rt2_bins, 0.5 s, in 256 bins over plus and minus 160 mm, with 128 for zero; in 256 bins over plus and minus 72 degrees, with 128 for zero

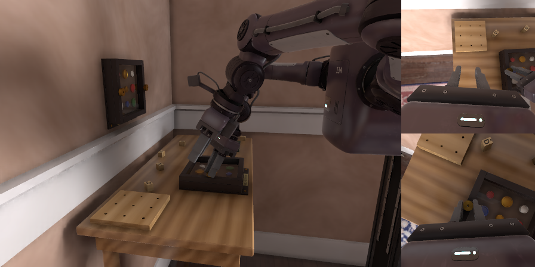R 472 14 68, 40 21 -89, 46 -89 0, 23. L 479 203 189, 49 -8 -87, -15 -99 1, 34. Base. Camera 368 771 383, 17 -95 -25, -98 -17 0

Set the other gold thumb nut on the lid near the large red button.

0 128 127 132 128 128 128 177 128 128 128 128 128 128 177 128 128 128
